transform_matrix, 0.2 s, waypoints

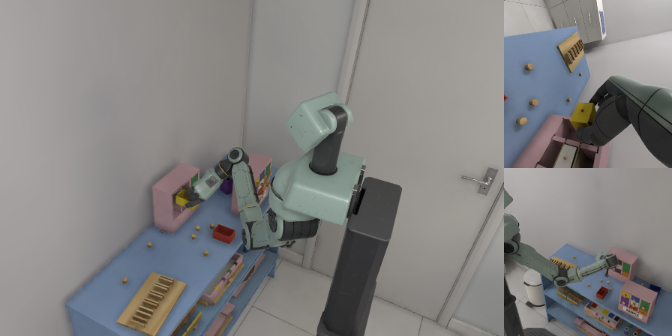R 580 -356 192, 64 -6 -76, 8 100 0, 28, tips 19 24 148, 19 89 150, 8 54 76, -14 51 68. Base. Camera -113 918 1375, 27 -77 -57, -92 -38 8
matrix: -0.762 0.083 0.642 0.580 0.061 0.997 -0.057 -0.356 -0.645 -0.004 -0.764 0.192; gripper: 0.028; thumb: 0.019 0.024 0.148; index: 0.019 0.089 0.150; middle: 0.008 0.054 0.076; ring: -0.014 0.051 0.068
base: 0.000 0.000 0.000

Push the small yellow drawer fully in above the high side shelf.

matrix: -0.763 0.070 0.643 0.585 0.051 0.998 -0.048 -0.357 -0.645 -0.004 -0.764 0.192; gripper: 0.013; thumb: 0.020 0.043 0.144; index: 0.022 0.069 0.146; middle: 0.008 0.053 0.076
